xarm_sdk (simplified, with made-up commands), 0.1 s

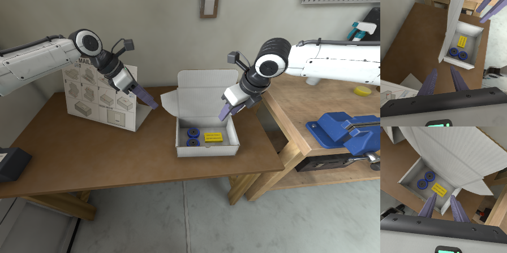R 545 -142 187, 31 13 -94, 51 -86 5, 44. L 604 146 199, 17 -46 -87, -87 -48 8, 44. Base. Head 0 49. Camera 148 0 573, 66 0 -75, -1 -100 0
right.set_servo_cartesian([544.6, -142.4, 187.1, 177.2, -19.7, 31.6])
right.set_gripper_position(293)
left.set_servo_cartesian([604.1, 145.5, 198.8, 174.6, -28.9, -58.3])
left.set_gripper_position(292)
base.move(0.0, 0.0, 0.0)
head.move(-0.4, 48.9)

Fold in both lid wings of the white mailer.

right.set_servo_cartesian([550.6, -190.5, 207.4, 176.4, -17.4, 43.4])
left.set_servo_cartesian([620.0, 141.8, 206.3, 176.9, -32.6, -72.8])
base.move(0.0, 0.1, 0.0)
head.move(-0.5, 48.9)
